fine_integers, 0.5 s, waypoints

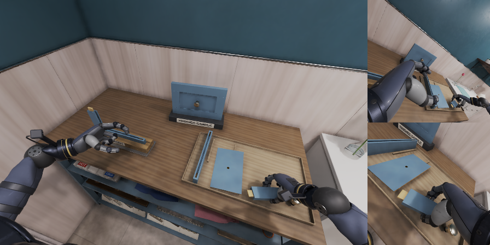R 482 -221 42, -4 17 -98, 97 26 0, 39, tips 15 19 124, 24 73 126, 7 73 125, -10 40 63, -21 40 56. L 411 322 260, 13 -97 -19, -99 -11 -12, 62, tips 15 -8 124, 24 -85 126, 7 -85 125, -10 -40 66, -22 -39 60. Base. Head 16 43. Camera 130 23 666, 70 20 -68, 28 -96 0
48150,-22118,4174,-18270,-23788,-1611,3888,1504,1919,12429,2378,7306,12561,662,7308,12505,-962,4026,6251,-2089,3978,5643,41060,32216,25972,13979,-13824,12838,6214,1477,-798,12423,2364,-8518,12557,671,-8507,12538,-1016,-4004,6615,-2155,-3940,5974,0,0,0,2806,7521

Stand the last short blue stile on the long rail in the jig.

48110,-22106,12484,-18251,-23788,-1622,2400,1606,4079,11939,2255,6014,12263,614,6218,12209,-959,4072,5816,-2107,4029,5346,41040,32236,25973,13978,-13826,12841,6209,1523,-748,12426,2358,-8564,12559,669,-8521,12541,-1022,-4006,6586,-2088,-3950,5906,0,0,-1,2816,7524
